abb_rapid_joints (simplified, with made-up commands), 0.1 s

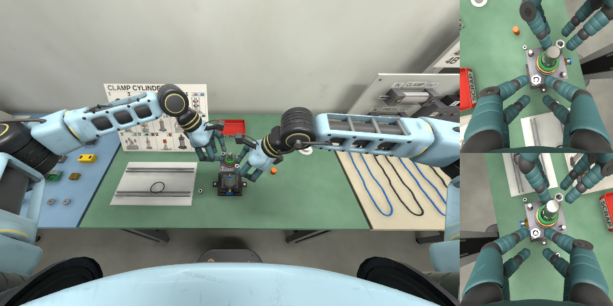R joints 89 51 -96 129 -96 58 -89, 380 -42 189, 10 44 -89, 98 -22 0, 22, tips 19 -19 131, 19 19 131, -19 19 131, -19 -19 131. L joints 81 42 -86 105 101 -70 47, 434 42 188, -11 -44 -89, -98 22 1, 23, tips 18 19 131, 19 -19 131, -19 -19 131, -19 19 131. Torso joints 783. Base. Head 0 54. Camera 127 0 623, 58 0 -81, 0 -100 0
T_ROB_R: MoveAbsJ [88.6,50.7,-95.5,128.8,-95.6,58.5,-89.0], v10, fine, tool0;
T_ROB_R: g_MoveTo 22.2;
T_ROB_R: Set_thumb [18.7,-19.1,131.4];
T_ROB_R: Set_index [18.6,19.3,130.9];
T_ROB_R: Set_middle [-18.6,19.4,130.6];
T_ROB_R: Set_ring [-18.6,-19.0,131.0];
T_ROB_L: MoveAbsJ [81.2,41.8,-85.9,105.0,101.4,-69.7,47.2], v10, fine, tool0;
T_ROB_L: g_MoveTo 22.5;
T_ROB_L: Set_thumb [18.2,19.5,130.6];
T_ROB_L: Set_index [18.6,-19.2,130.8];
T_ROB_L: Set_middle [-18.6,-18.9,131.1];
T_ROB_L: Set_ring [-18.6,18.9,131.0];
Set_torso [782.5];
Set_base [0.0,0.0,0.0];
Set_head [0.0,54.3];

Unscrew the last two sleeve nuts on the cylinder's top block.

T_ROB_R: MoveAbsJ [88.8,50.5,-95.9,130.8,-99.7,58.7,-80.3], v80, fine, tool0;
T_ROB_R: g_MoveTo 22.4;
T_ROB_R: Set_thumb [18.7,-19.4,130.9];
T_ROB_R: Set_index [18.6,20.0,130.6];
T_ROB_R: Set_middle [-18.6,19.6,130.6];
T_ROB_R: Set_ring [-18.6,-18.9,130.6];
T_ROB_L: MoveAbsJ [81.0,39.9,-85.5,101.8,103.4,-72.1,40.7], v150, fine, tool0;
T_ROB_L: g_MoveTo 22.7;
T_ROB_L: Set_thumb [18.1,19.4,130.6];
T_ROB_L: Set_index [18.6,-19.7,130.8];
T_ROB_L: Set_middle [-18.6,-19.0,131.2];
T_ROB_L: Set_ring [-18.6,19.4,130.9];
Set_base [0.1,-0.1,0.0];
